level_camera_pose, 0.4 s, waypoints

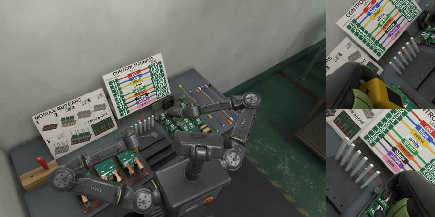R 104 1166 847, -8 100 6, -78 -10 62, 9, tips 17 30 106, 18 64 108, 6 43 74, -10 40 66, -22 39 59. L -96 1052 628, 3 100 3, 28 2 -96, 34, tips 4 -22 123, 23 -70 126, 6 -73 126, -13 -64 122, -27 -66 109. Base. Camera 1339, 4 78 63, 100 -5 0
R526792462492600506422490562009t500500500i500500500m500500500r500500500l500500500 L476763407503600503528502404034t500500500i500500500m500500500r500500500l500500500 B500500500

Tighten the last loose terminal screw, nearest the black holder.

R526792461492600506422490562009i499499500l500500499 L476761407503600503527502404020t515460485i497524492m500518494l500499500 B500499500
